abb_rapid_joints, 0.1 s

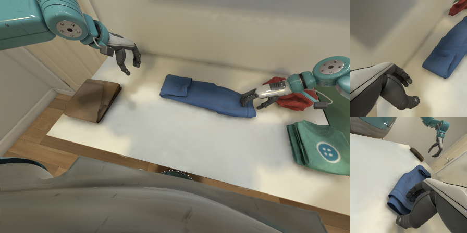R joints 89 57 -88 85 122 -63 -74, 523 -254 26, 0 5 -100, 0 100 5, 52, tips 15 13 124, 21 81 125, 4 80 125. L joints 114 68 -98 123 70 -62 45, 514 255 142, -2 1 -100, -96 28 2, 37, tips 15 -21 124, 21 -72 125, 4 -73 125. Torso joints 199. Base. Head 12 62. Camera 178 13 453, 46 10 -88, 21 -98 0
T_ROB_R: MoveAbsJ [88.6,56.8,-87.8,85.4,121.6,-63.1,-73.7], vmax, fine, tool0;
T_ROB_R: g_MoveTo 51.9;
T_ROB_R: Set_thumb [15.2,13.4,124.3];
T_ROB_R: Set_index [21.1,80.5,124.8];
T_ROB_R: Set_middle [3.9,80.0,125.4];
T_ROB_L: MoveAbsJ [114.4,68.0,-98.3,123.3,70.4,-62.4,44.7], vmax, fine, tool0;
T_ROB_L: g_MoveTo 37.1;
T_ROB_L: Set_thumb [15.4,-20.6,124.2];
T_ROB_L: Set_index [21.1,-72.4,125.2];
T_ROB_L: Set_middle [4.3,-73.0,124.9];
Set_torso [199.3];
Set_base [0.0,0.0,0.0];
Set_head [12.0,62.0];

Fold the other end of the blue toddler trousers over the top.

T_ROB_R: MoveAbsJ [88.2,56.8,-87.8,85.4,121.5,-62.8,-73.9], vmax, fine, tool0;
T_ROB_R: g_MoveTo 52.2;
T_ROB_R: Set_thumb [15.4,13.4,124.3];
T_ROB_R: Set_index [21.1,80.2,124.8];
T_ROB_R: Set_middle [3.9,79.5,125.3];
T_ROB_L: MoveAbsJ [114.3,70.4,-98.0,125.5,67.0,-65.5,51.2], vmax, fine, tool0;
T_ROB_L: Set_thumb [15.4,-20.7,124.2];
T_ROB_L: Set_index [21.1,-72.3,125.2];
T_ROB_L: Set_middle [4.3,-73.6,125.5];
Set_base [0.0,-0.1,0.0];
